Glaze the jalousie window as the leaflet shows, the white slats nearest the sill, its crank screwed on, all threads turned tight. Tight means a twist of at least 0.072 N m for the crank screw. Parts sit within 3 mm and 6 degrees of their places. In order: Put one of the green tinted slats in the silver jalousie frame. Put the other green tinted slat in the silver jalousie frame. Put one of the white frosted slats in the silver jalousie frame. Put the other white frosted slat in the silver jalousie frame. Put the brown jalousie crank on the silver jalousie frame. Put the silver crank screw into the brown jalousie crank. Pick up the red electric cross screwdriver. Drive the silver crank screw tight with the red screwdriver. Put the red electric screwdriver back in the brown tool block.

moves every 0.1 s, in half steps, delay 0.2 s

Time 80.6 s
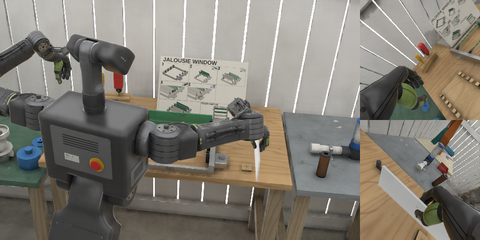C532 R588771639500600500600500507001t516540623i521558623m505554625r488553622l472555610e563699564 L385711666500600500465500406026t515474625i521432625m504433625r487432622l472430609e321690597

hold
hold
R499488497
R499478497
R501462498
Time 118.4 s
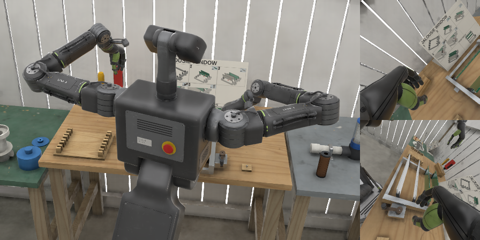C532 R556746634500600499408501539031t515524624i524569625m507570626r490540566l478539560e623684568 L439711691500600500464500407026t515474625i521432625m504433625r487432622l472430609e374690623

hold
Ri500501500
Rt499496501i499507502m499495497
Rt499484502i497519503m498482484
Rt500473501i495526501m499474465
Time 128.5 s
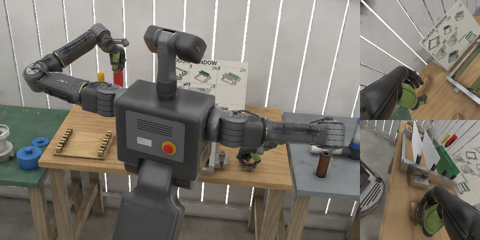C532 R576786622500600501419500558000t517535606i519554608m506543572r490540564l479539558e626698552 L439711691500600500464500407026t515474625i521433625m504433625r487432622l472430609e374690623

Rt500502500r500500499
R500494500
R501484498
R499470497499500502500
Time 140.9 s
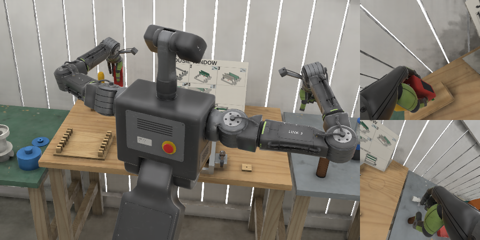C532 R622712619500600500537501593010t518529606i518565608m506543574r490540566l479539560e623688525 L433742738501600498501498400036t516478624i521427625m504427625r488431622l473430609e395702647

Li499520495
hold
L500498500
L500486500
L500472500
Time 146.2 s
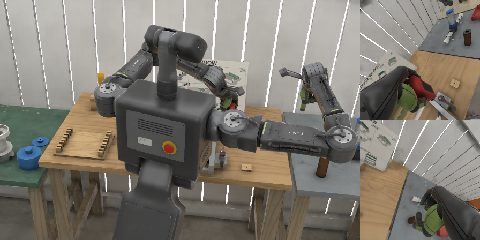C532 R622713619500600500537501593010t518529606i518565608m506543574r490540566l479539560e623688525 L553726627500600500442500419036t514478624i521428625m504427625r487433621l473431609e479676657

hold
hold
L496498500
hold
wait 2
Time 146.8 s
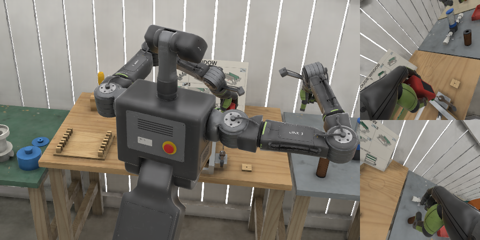C532 R622713619500600500537501593010t518529606i518565608m506543574r490540566l479539560e623688525 L552726628500600500442500419036t515478624i521428625m504427625r488433621l473431609e478676657

L496502500
L496508500
L496510500
L496508500
hold
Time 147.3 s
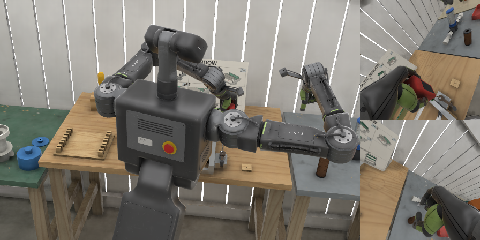C532 R622713619500600500537501593010t518529606i518565608m506543574r490540566l479539560e623688525 L552727628500600500442500419036t515478624i521428625m504427625r488433621l473431609e478677657

hold
hold
L498504499
L498506499
L496506498
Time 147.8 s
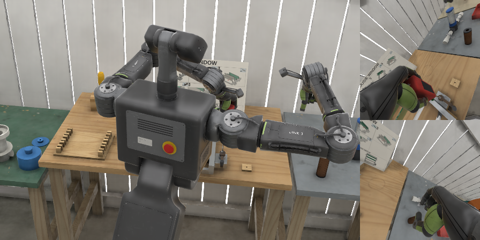C532 R622713619500600500537501593010t518529606i518565608m506543574r490540566l479539560e623688525 L552728628500600500442500419036t515478624i521428625m504427625r488433621l473431609e478678657

hold
L496508500
hold
hold
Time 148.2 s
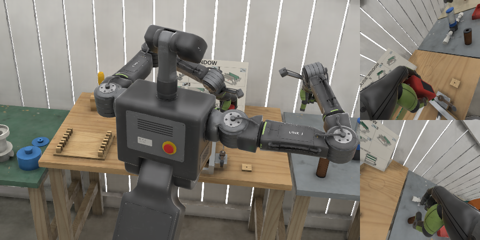C532 R622713619500600500537501593010t518529606i518565608m506543574r490540566l479539560e623688525 L552729628500600500442500418036t515478624i521428625m504427625r488433621l473431609e478678657

L496508498
hold
L496504498
Lt501468489i499520494m499512496r501503500
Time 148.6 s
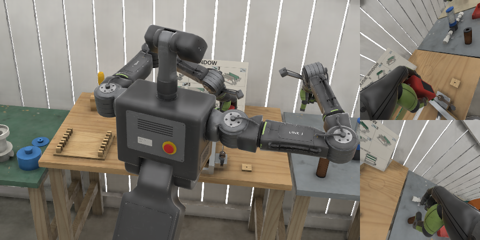C532 R622713619500600500537501593010t518529606i518565608m506543574r490540566l479539560e623688525 L552730628500600500442500419036t515478624i521428625m504427625r488433621l473431609e478678657

L496506500499502502500
L496508500
hold
L496508498498500499500
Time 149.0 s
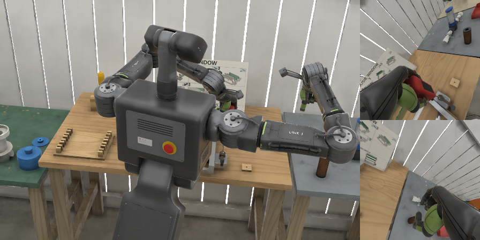C532 R622713619500600500537501593010t518529606i518565608m506543574r490540566l479539560e623688525 L552730628500600500441500419036t515479624i521428625m503428625r488433622l473431609e478678657

hold
hold
hold
hold
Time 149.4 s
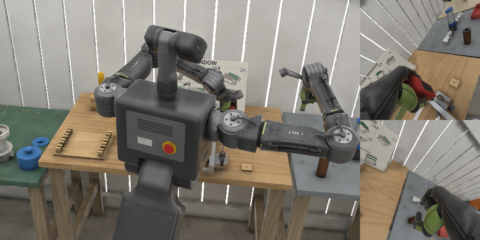C532 R622713619500600500537501593010t518529606i518565608m506543574r490540566l479539560e623688525 L552730628500600500441500419036t515479624i521428625m503428625r488433622l473431609e478679657

hold
L496508500500502500500
hold
hold
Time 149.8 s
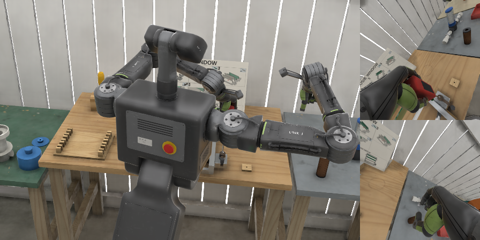C532 R622713619500600500537501593010t518529606i518565608m506543574r490540566l479539560e623688525 L552730628500600500441500419036t515479624i521428625m503428625r488433622l473431609e478679657

hold
hold
hold
hold
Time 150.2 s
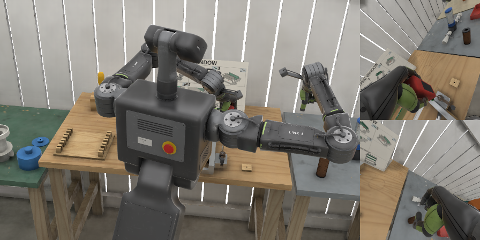C532 R622713619500600500537501593010t518529606i518565608m506543574r490540566l479539560e623688525 L552730628501600500441501419036t515479624i521428625m503428625r488433622l473431609e478679657

L496508498
L496508498499502502500
Lt500468489m501510497r501504499
hold
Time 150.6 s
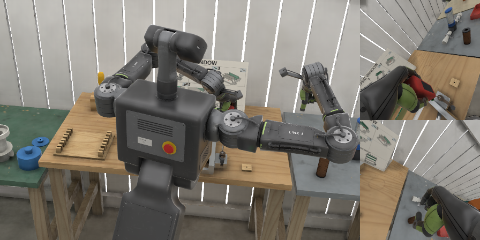C532 R622712619500600500537501593010t518529606i518565608m506543574r490540566l479539560e623688525 L552730628500600500441501419036t515479624i521428625m503428625r488433622l473431609e478679657

hold
hold
hold
L496508498
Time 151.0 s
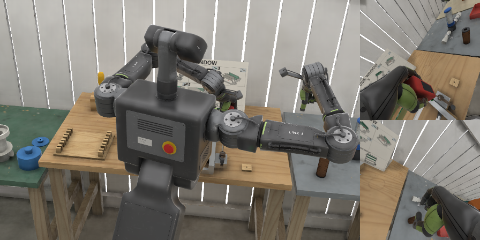C532 R622713619500600500537501593010t518529606i518565608m506543574r490540566l479539560e623688525 L552730628500600500440500420036t514479624i521428625m504428625r488433622l473431609e478679657

hold
hold
hold
hold
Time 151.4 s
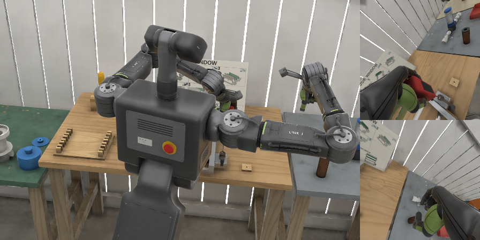C532 R622713619500600500537501593010t518529606i518565608m506543574r490540566l479539560e623688525 L552730628500600500440500420036t514479624i521428625m504428625r488433622l473431609e478679657

L496508498
hold
hold
hold
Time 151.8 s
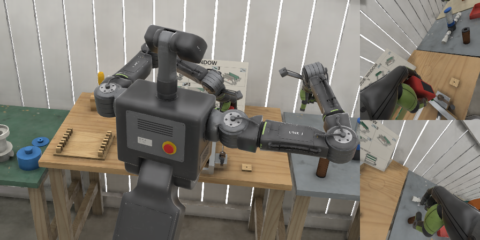C532 R622713619500600500537501593010t518529606i518565608m506543574r490540566l479539560e623688525 L552730628500600500440500420036t514479624i521428625m504428625r488433622l473431609e478679657

L496508498500502500500
hold
L496508500
hold
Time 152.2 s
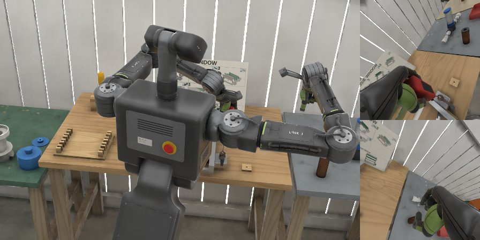C532 R622713619500600500537501593010t518529606i518565608m506543574r490540566l479539560e623688525 L552730628500600501440501420036t514479624i521428625m504428625r488433622l473431609e478679657

Lt502467489i499519495
hold
L496510498
hold
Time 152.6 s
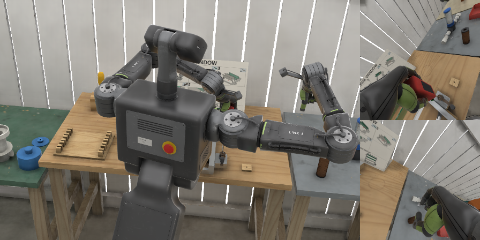C532 R622713619500600500537501593010t518529606i518565608m506543574r490540566l479539560e623688525 L552730628500600501440501420036t514479624i521428625m504428625r488433622l473431609e478679658

L496508498497502501500
hold
hold
hold
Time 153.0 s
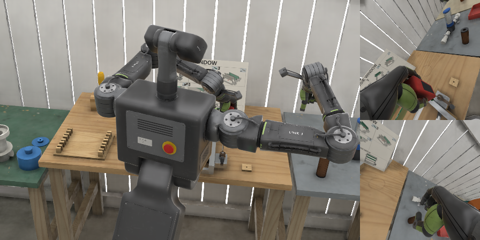C532 R622713619500600500537500593010t518529606i518565608m506543574r490540566l479539560e623688525 L552730628500600500439500421036t514479624i521428625m504428625r488433622l473431609e478679658

hold
hold
hold
hold
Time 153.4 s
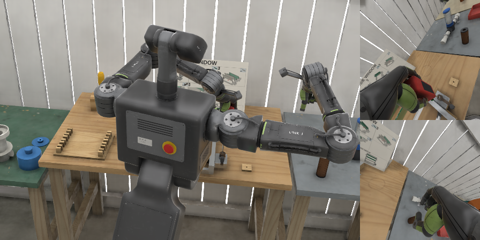C532 R622713619500600500537501593010t518529606i518565608m506543574r490540566l479539560e623688525 L552731628500600500439500421036t514479624i521428625m504428625r488433622l473431609e477679658

L496508498
hold
hold
L496508500499502502500
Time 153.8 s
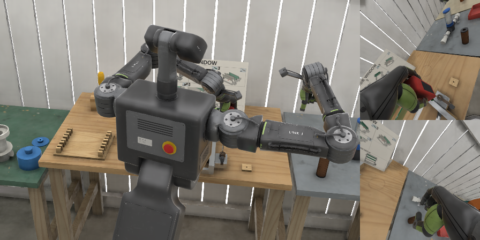C532 R622712619500600500537501593010t518529606i518565608m506543574r490540566l479539560e623688525 L552731628500600500439500421036t514479624i521428625m504428625r488433621l473431609e477679658

hold
hold
L496508498
hold
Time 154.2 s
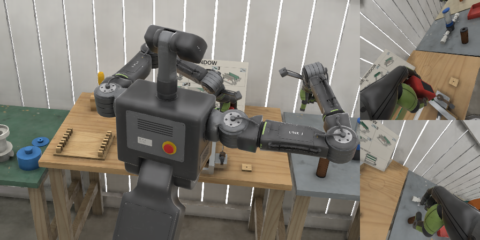C532 R622712619500600500537501593010t518529606i518565608m506543574r490540566l479539560e623688525 L552731628500600500439500421036t515479624i521428625m504428625r488434621l473431609e477679658

L496508498500502500500
Lt498467489r501500500
L498498499500500500500
Lt493467489i501521494r500496501
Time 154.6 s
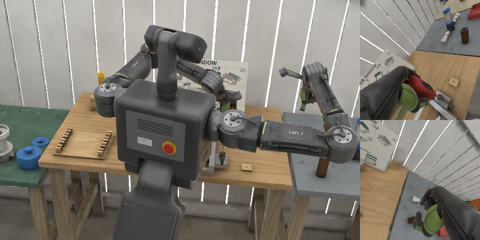C532 R622712619500600500537500593010t518529606i518565608m506543574r490540566l479539560e623688525 L552731628500600500439500421035t520479624i520427625m503429624r488436621l473431609e477679658

Lt489468489m501506498r500498501
Lt486468489r499502499
hold
L501500498500502500500t483468489i503522494
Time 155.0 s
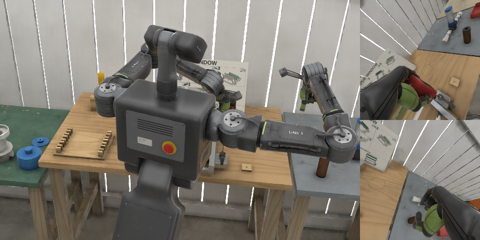C532 R622712619500600500537501593010t518529606i518565608m506543574r490540566l479539560e623688525 L552731628500600500441500419034t526478624i518427625m503432624r488434622l473431609e478679658

L501500498500492500500
L501498498498484499500t481468488
L500498500498482499500
L500498500500480500500
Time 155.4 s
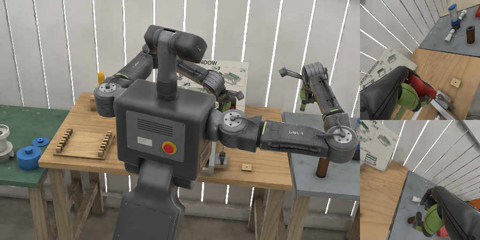C532 R622712619500600500537501593010t518529606i518565608m506543574r490540566l479539560e623688525 L552731628500600500446500416034t524478624i519426625m503431624r488436620l473431609e479679657

L499498502500480500500e517492489
L499498502500482500500t486468488i501521494r501503499e513478489
L496498503500486500500e510478489
L496498503500492500500e503482495
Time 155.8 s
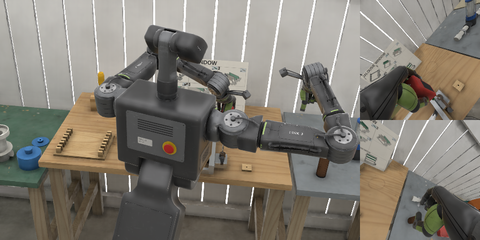C532 R622713619500600500537501593010t518529606i518565608m506543574r490540566l479539560e623688525 L552731628500600500462500407036t517479624i521427625m503429624r487434621l473431609e483679655

L497494501500498500500e499486497
L497492501
L497488501i500519495
L496486500
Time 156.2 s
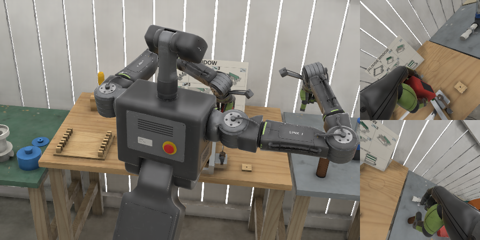C532 R622713619500600500537501593010t518529606i518565608m506543574r490540566l479539560e623688525 L552731628500600500469500405036t514479624i521428625m504428625r488433621l473431609e485675653

L496486498
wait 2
L498486499500494500500t504466489i499519495r500504499
L498486499500486500500
L498488499501482498500
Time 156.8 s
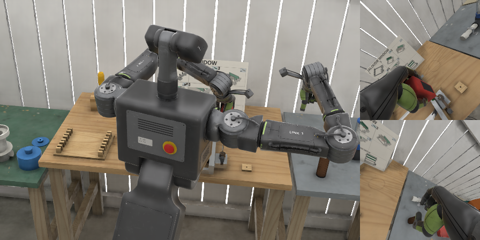C532 R622713619500600499537501593010t518529606i518565608m506543574r490540566l479539560e623688525 L552730628500600500469500405036t514479624i521428625m504428625r488432621l473431609e485675653

L496498498500480500500e514484487
L497502501499480502500e514472482
L497500501499480502500
L496498498500484500500
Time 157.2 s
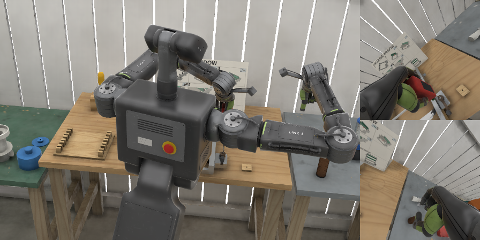C532 R622712619500600500537501593010t518529606i518565608m506543574r490540566l479539560e623688525 L552729628501600500482500402036t516479624i520428625m504428625r487432621l473431609e487673651

L496498500500488500500
L497496501
L498492499500498500500t501467489
L498490499
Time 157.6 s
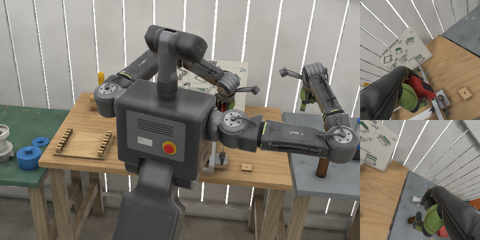C532 R622713619500600500537501593010t518529606i518565608m506543574r490540566l479539560e623688525 L552729629500600500494500400036t516479624i520428625m504428625r487432621l473431609e490671649

L496490498
hold
hold
L497498501
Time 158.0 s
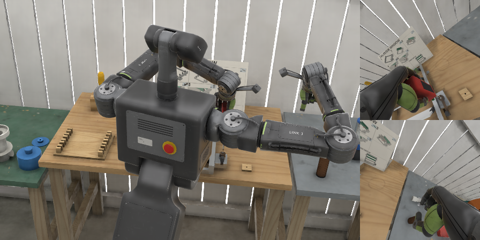C532 R622713619500600500537501593010t518529606i518565608m506543574r490540566l479539560e623688525 L552728629500600500495500400036t515479624i520428625m504428625r487432621l473431609e490670648

Lt500467489
hold
hold
L496484498
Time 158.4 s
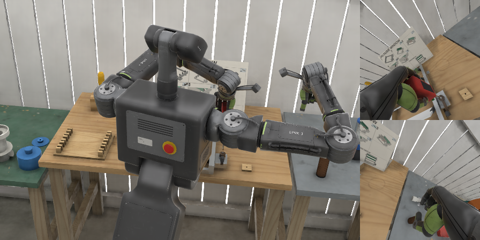C532 R622713619500600500537501593010t518529606i518565608m506543574r490540566l479539560e623688525 L552727629500600500495500400036t515479624i520428625m504428625r487432621l473431609e490670648

L496468498e496468491
L494452503e487444486
L485444510e475434487
L464450530e449440502
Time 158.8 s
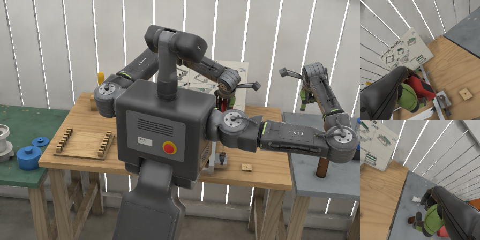C532 R622713619500600500537501593010t518529606i518565608m506543574r490540566l479539560e623688525 L552724629500600500495500400036t515479624i520428625m504428625r487432621l473431609e489667648

L439462551e426464524
L422476565500498500500e410486538
L417484571e402496539
L417490571500498500500e400504535
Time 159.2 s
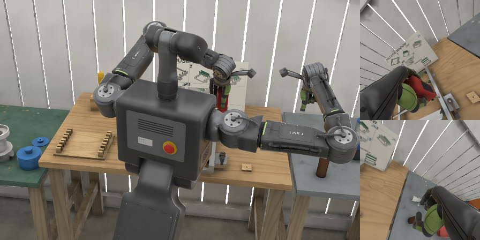C532 R622713619500600500537501593010t518529606i518565608m506543574r490540566l479539560e623688525 L545714635500600500495500400036t515479624i520428625m504428625r487432621l473431609e478656649

L417494571t500467489e396508529
L415498571e397512520
L415498571500498500500e395516515
L418498570e399518508
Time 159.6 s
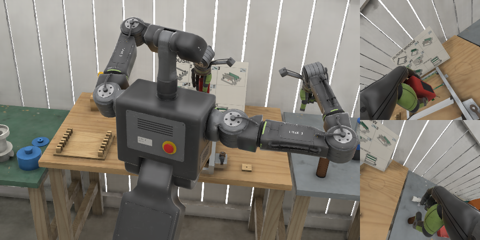C532 R622713619500600500537501593010t518529606i518565608m506543574r490540566l479539560e623688525 L528712651500600500496500400036t514479624i520428625m504428625r487432621l473431609e457657657

L417500571e398520500
L415500571e402524493
L415498571500498500500e407526487
L417498571e415526482
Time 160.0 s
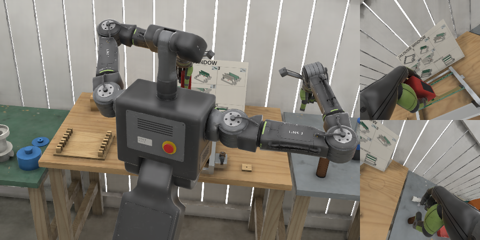C532 R622712619500600500537501593010t518529606i518565608m506543574r490540566l479539560e623688525 L510712667500600499497499400036t514479624i520428625m504427625r487432622l473431609e434661659

L418498570e422534481
L417498571502498501500
L416498573
L417498571
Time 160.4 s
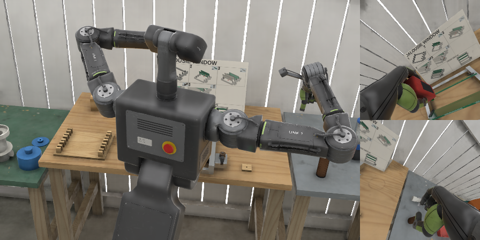C532 R622713619500600500537501593010t518529606i518565608m506543574r490540566l479539560e623688525 L492712683501600499498499400036t514479624i520428625m504427625r487432622l473431609e414667655

L418498570
L419498568500498500500
L418498570e463512476
L417500571
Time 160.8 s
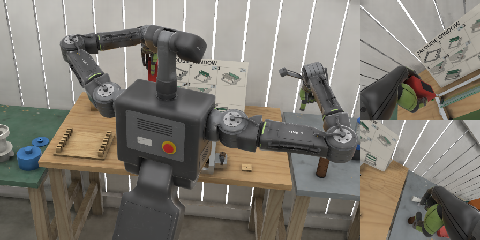C532 R622712619500600500537501593010t518529606i518565608m506543574r490540566l479539560e623688525 L477713697500600499498499400036t513479624i520428625m504427625r487432622l473431609e401674650

L420498571502498501500
L417498571
L419500568
L426502563
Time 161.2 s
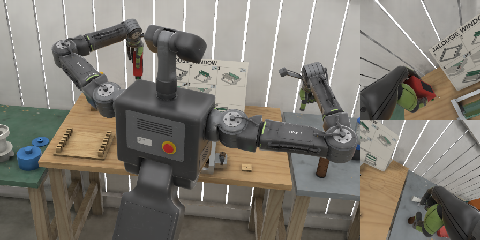C532 R622712619500600500537501593010t518529606i518565608m506543574r490540566l479539560e623688525 L457713715500600499500499400036t513479624i520428625m504427625r487432622l473431609e395677646

L434502556503498499500e500500500
L446504546
L457504538502498501500
L467516528
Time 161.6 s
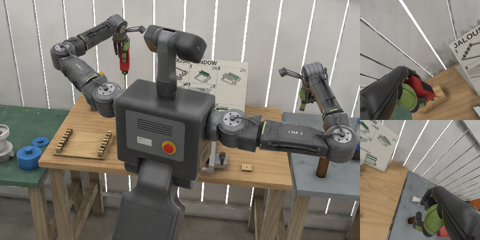C532 R622712619500600500537501593010t518529606i518565608m506543574r490540566l479539560e623688525 L441714730500600499500499400036t513479624i520428625m504427625r487431622l473431609e394679646

L476522519
L486524509
L496520500
L499514497
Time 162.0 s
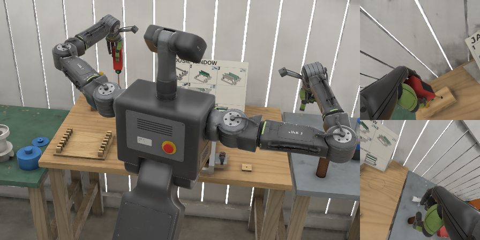C532 R622712619500600500537501593010t518529606i518565608m506543574r490540566l479539560e623688525 L433717737500600499501499400036t513479624i520428625m504427625r487431622l473431609e395680647

L501508498
L501502498
hold
L499498497
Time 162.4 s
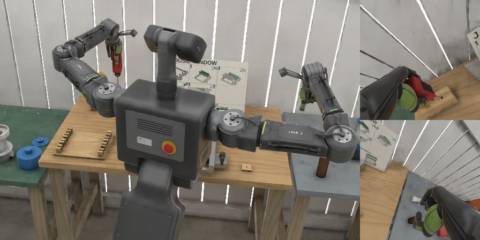C532 R622712619500600499537501593010t518529606i518565608m506543574r490540566l479539560e623688525 L432721737500600499501499400036t513479624i520428625m504427625r487431622l473431609e394682647

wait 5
L502496496
hold
hold
hold
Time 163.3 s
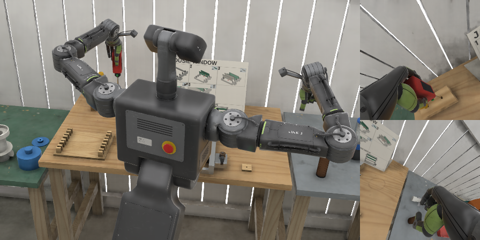C532 R622712619500600499537501593010t518529606i518565608m506543574r490540566l479539560e623688525 L433721737500600499501499400036t513479624i520428625m504427625r487431622l473431609e394682647

L499500497
L501504498500498500500
L501508498
L502510496500498500500
L502510496501496498500
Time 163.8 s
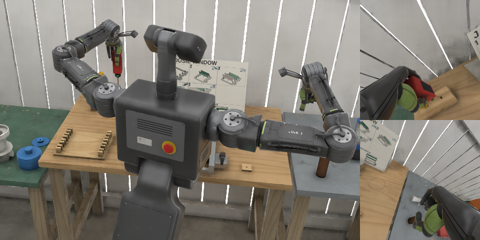C532 R622712619500600499537501593010t518529606i518565608m506543574r490540566l479539560e623688525 L433722737500600499502499400036t513479624i520428625m504427625r487431622l473431609e394682647

L501508498
L501508498500498500500
L501508498
L501508498
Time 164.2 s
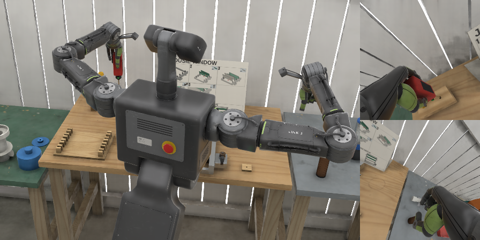C532 R622712619500600499537501593010t518529606i518565608m506543574r490540566l479539560e623688525 L433725737501600499504499400036t513479624i520428625m504427625r487431622l473431609e394683647

L499508497
L499508497
L499508497
L499508497
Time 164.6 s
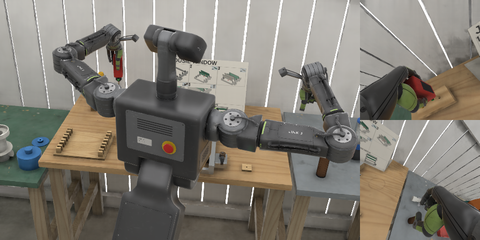C532 R622712619500600499537501593010t518529606i518565608m506543574r490540566l479539560e623688525 L433727737501600499504499400036t513479624i520428625m504427625r487431622l473431609e394683647

hold
hold
hold
L501508498
